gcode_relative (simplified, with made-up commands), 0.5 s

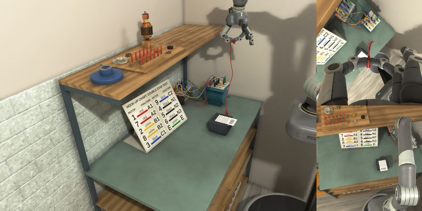R 517 -170 525, 13 -23 -97, -80 -59 3, 3, tips 0 -15 157, 30 95 176, 0 11 159, -30 95 176. Base. Camera 160 1200 910, 47 -73 -49, -86 -51 -6

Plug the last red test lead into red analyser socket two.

G91 G1 X3.5 Y-37.3 Z-58.0 A-7.6 B-5.5 C0.7 S0.0
